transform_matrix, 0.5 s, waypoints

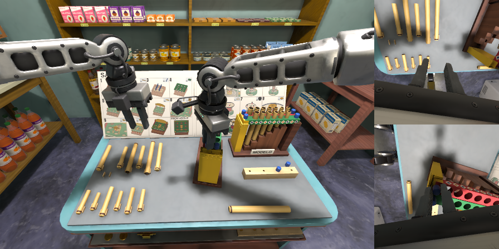R 465 -62 209, 1 -1 -100, 94 33 1, 18. L 500 144 251, -2 -12 -99, -17 -98 12, 32. Base. Head 0 39. Camera 126 0 552, 78 0 -63, 0 -100 0
right matrix: -0.333 0.943 0.014 0.465 0.943 0.333 -0.013 -0.062 -0.016 0.009 -1.000 0.209; gripper: 0.018
left matrix: 0.985 -0.169 -0.016 0.500 -0.170 -0.978 -0.120 0.144 0.005 0.121 -0.993 0.251; gripper: 0.032
base: 0.000 0.000 0.000
head: 0.000 0.679

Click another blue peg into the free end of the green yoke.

right matrix: -0.339 0.941 0.017 0.467 0.940 0.340 -0.026 -0.066 -0.030 0.007 -1.000 0.228
left matrix: 0.985 -0.172 -0.016 0.500 -0.173 -0.978 -0.116 0.144 0.004 0.117 -0.993 0.250
